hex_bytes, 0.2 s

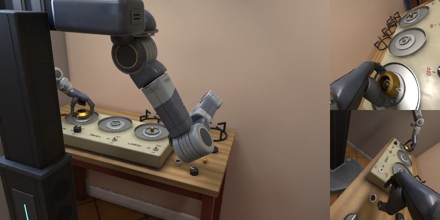R 76 539 952, 0 100 0, -93 0 36, 25, tips 15 19 124, 15 75 126, 6 44 74, -10 40 66, -21 39 60. L -415 529 1243, 0 100 0, -89 0 -45, 74, tips 15 -1 125, 24 -91 125, 6 -91 125, -10 -43 55, -22 -42 51. Base. Camera 637, 1 37 93, 100 -3 0

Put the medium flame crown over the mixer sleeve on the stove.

800800800800800800BBC8008008008008008008008008008008008008008008008007FD81D800800800613800800800800800800800800800800800800800800800800800800
